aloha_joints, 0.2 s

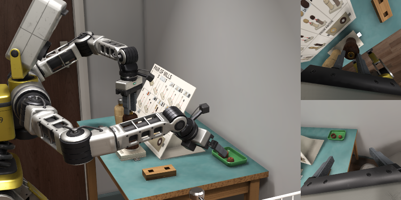R joints 79 79 -73 86 -77 50 -21, 557 -435 152, 69 29 -66, 39 -92 0, 110. L joints 115 1 -98 78 -64 89 24, 411 -67 182, 0 1 -100, -78 -62 0, 34. Torso joints 316. Base. Camera -79 -1690 773, 32 90 -31, 94 -34 -2
[2.004, 0.012, -1.710, 1.367, -1.120, 1.545, 0.416, 0.31, 1.379, 1.375, -1.272, 1.504, -1.341, 0.871, -0.367, 1.00, 0.316, 0.000, 0.000, 0.000]

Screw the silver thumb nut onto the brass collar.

[2.044, 0.039, -1.680, 1.363, -1.091, 1.589, 0.420, 0.43, 1.380, 1.374, -1.272, 1.505, -1.343, 0.871, -0.365, 1.00, 0.316, 0.000, 0.000, 0.000]
